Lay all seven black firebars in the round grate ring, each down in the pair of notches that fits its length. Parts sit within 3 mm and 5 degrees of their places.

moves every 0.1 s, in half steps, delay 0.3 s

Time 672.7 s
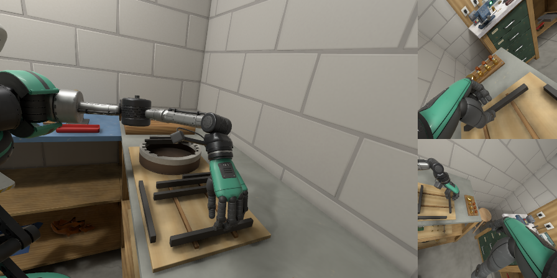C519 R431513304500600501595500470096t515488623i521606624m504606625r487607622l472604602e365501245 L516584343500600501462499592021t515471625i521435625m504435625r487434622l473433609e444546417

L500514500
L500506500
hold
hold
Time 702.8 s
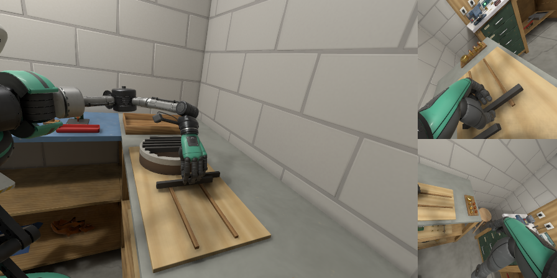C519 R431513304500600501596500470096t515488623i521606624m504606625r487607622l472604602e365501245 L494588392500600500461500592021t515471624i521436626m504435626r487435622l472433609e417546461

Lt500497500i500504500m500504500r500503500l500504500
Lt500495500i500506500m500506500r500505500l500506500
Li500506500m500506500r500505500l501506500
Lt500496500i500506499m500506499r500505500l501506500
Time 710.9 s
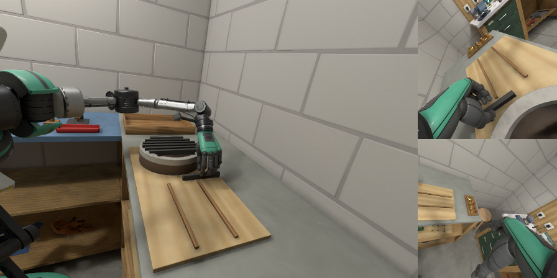C519 R431513304500600501596500470096t515488623i521606624m504606625r487607622l472604602e364501245 L507589408499600500461500592020t515471624i521436626m504435625r488435622l472433609e421547457

hold
hold
Lt500498500i500504500m500502500r500503500l500504500
Lt500495500i500506500m500505500r500506500l500506500
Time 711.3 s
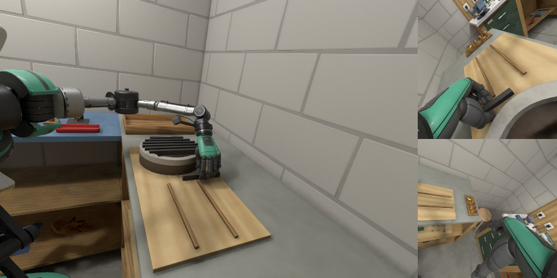C519 R431513304500600501596500470096t515488623i521606624m504606625r487607622l472604602e364501245 L507592409500600500461500592020t515471624i521436626m504435625r488435622l472433609e421547457

Li500506500l500506500
Lt499496500i500506500m500505500r500506500l500506500
Lt499496500i500501499m500505500r500506500l500506500
Lt500501500i500500499m500505500r500506500l501506500
Lm500503500r500501499l501505500
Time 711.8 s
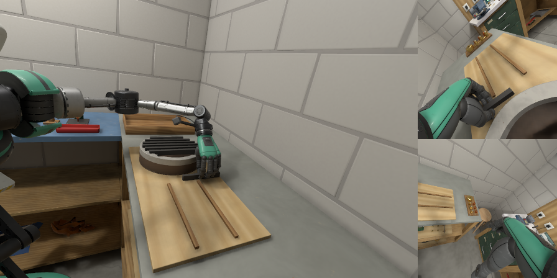C519 R431513304500600501596500470096t515488623i521606624m504606625r487607622l472604602e364501245 L507592408500600500461500592012t516467624i521440626m504439625r488440622l472438610e421547457

Lt500493498i500505499m500500499r500502499l500502500
Lt501486496i499508498m500500498r500502499
Lt501484495i499509498m500502499
Lm500503499
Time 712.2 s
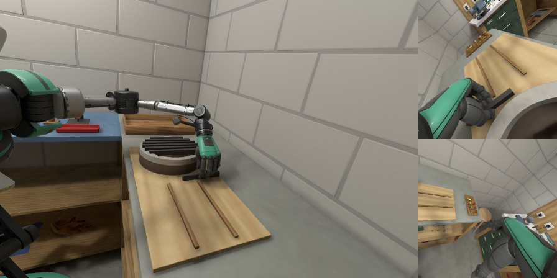C519 R431513304500600501595500470096t515488623i521606624m504606625r487607622l472604602e364501245 L507592408500600500461500592010t515468625i521441625m504444626r487445622l473446610e421547457

L500492500r501503499
L500484500
L499466498500500498500m500502499
L496448499e498482501
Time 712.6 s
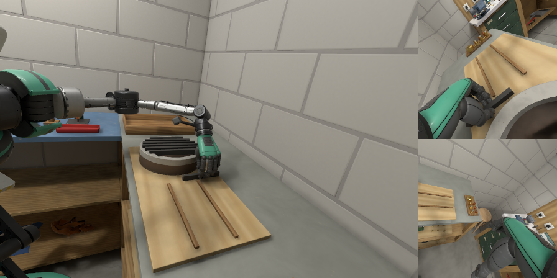C519 R431513304500600501596500470096t515488623i521606624m504606625r487607622l472604602e364501245 L507592409500600500461500592007t515466624i521443626m504443625r487445622l472446610e421547457

L486432505504502501500
L477426509505502503500
L457436514507504504500
L439448520511504507500
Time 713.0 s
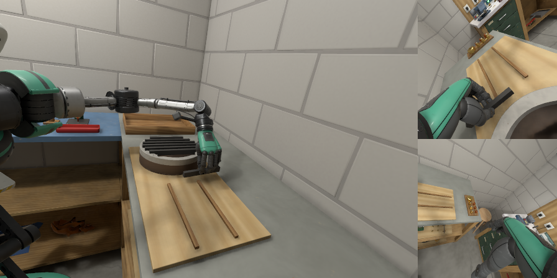C519 R431513304500600501595500470096t515488623i521606624m504606625r487607622l472604602e365501245 L507586408500600500461500592007t516465624i521443626m504443625r488445622l472446610e421546457

L428466525515506508500
L423480526514506510500t500487496i500510496r500502499
L432494524512506509500
L446500517511504507500
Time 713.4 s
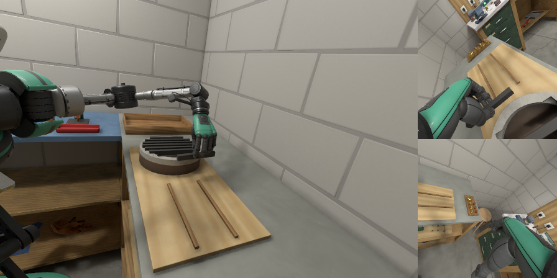C519 R431513304500600501596501470096t515488623i521606624m504606625r487607622l472604602e365501245 L498573412497600506464494593007t516465624i521442626m504443625r488445622l472446610e417543460

L468506510507502504500
L484508504503502503500
L496506501
L498502500
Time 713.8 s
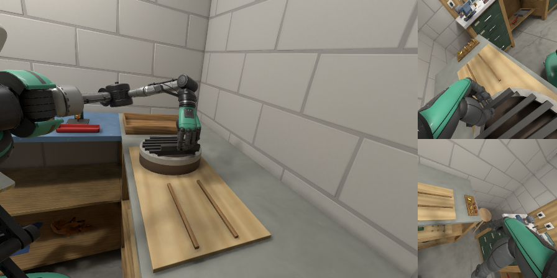C519 R431513304500600501596500470096t515488623i521606624m504606625r487607622l472604602e365501245 L484571417492599515468483593007t515466624i522443626m504443625r488445622l472446610e410543465

hold
hold
hold
hold
